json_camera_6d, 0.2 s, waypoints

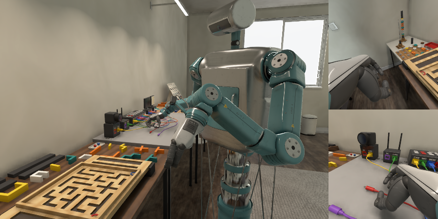R -88 139 1573, -17 87 -45, -96 -5 27, 14, tips 17 27 107, 17 67 108, 6 43 74. L 9 148 572, -41 88 24, 19 -17 97, 10, tips 17 -29 106, 17 -65 108, 7 -44 74. Base. Camera 436, 0 -98 -18
{"right": {"position": [-0.088, 0.139, 1.573], "rotation": [-0.217, -0.484, -0.848, -0.961, -0.049, 0.274], "gripper": 0.014, "thumb": [0.017, 0.027, 0.107], "index": [0.017, 0.067, 0.108], "middle": [0.006, 0.043, 0.074]}, "left": {"position": [0.009, 0.148, 0.572], "rotation": [-0.892, -0.443, 0.094, 0.188, -0.173, 0.967], "gripper": 0.010, "thumb": [0.017, -0.029, 0.106], "index": [0.017, -0.065, 0.108], "middle": [0.007, -0.044, 0.074]}, "base": [0.000, 0.000, 0.000]}

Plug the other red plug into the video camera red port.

{"right": {"position": [-0.095, 0.154, 1.553], "rotation": [-0.210, -0.491, -0.845, -0.963, -0.045, 0.266], "gripper": 0.014, "thumb": [0.017, 0.026, 0.107], "index": [0.017, 0.067, 0.108], "middle": [0.006, 0.043, 0.074]}, "left": {"position": [0.009, 0.148, 0.572], "rotation": [-0.891, -0.443, 0.094, 0.188, -0.173, 0.967], "gripper": 0.010, "thumb": [0.017, -0.030, 0.106], "index": [0.017, -0.064, 0.108], "middle": [0.007, -0.044, 0.074]}, "base": [0.000, 0.000, 0.000]}
